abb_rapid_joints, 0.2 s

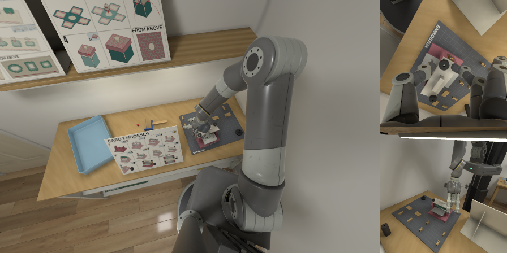R joints -19 41 19 123 -40 25 -12, 410 257 149, -1 1 -100, 33 94 0, 36, tips 0 -30 176, 30 118 163, 0 29 178, -30 122 159. Torso joints 927. Base. Head 20 61. Camera 2 180 978, 46 17 -87, 35 -94 0
MoveAbsJ [-18.9,41.0,18.9,122.8,-39.7,24.6,-11.9], vmax, fine, tool0;
g_MoveTo 35.8;
Set_thumb [0.0,-30.4,175.8];
Set_index [30.3,117.6,163.1];
Set_middle [0.0,28.6,177.9];
Set_ring [-30.3,122.2,158.7];
Set_torso [926.5];
Set_base [0.0,0.0,0.0];
Set_head [20.2,60.6];

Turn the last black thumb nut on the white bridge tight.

MoveAbsJ [-13.6,41.9,24.5,123.1,-48.2,26.7,-33.0], vmax, fine, tool0;
g_MoveTo 36.3;
Set_thumb [0.0,-31.0,175.4];
Set_index [30.3,122.5,159.2];
Set_middle [0.0,28.3,178.1];
Set_ring [-30.3,124.2,157.4];
Set_base [-0.1,0.0,0.0];
